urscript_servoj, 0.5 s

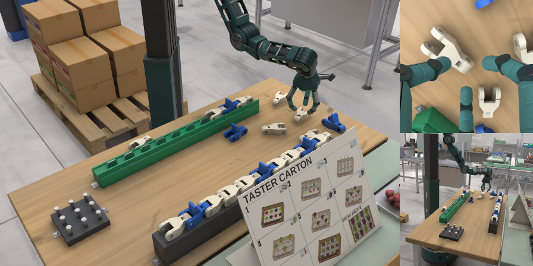R joints 39 27 69 40 -108 79, 455 -216 74, 1 1 -100, -32 -95 -1, 46, tips 0 -31 152, 28 16 152, -27 16 153. Torso joints 811. Base. Camera 262 -1548 921, -12 80 -59, 99 13 -4
servoj([0.6843, 0.4772, 1.2112, 0.7030, -1.8881, 1.3754])
rq_move(175)
set_thumb([0.000, -0.031, 0.152])
set_index([0.028, 0.016, 0.152])
set_middle([-0.027, 0.016, 0.153])
set_torso([0.811])
set_base([0.000, 0.000, 0.0000])

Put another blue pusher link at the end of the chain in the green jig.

servoj([0.6488, 0.3808, 1.3909, 0.7546, -1.8175, 1.6040])
set_index([0.027, 0.016, 0.153])
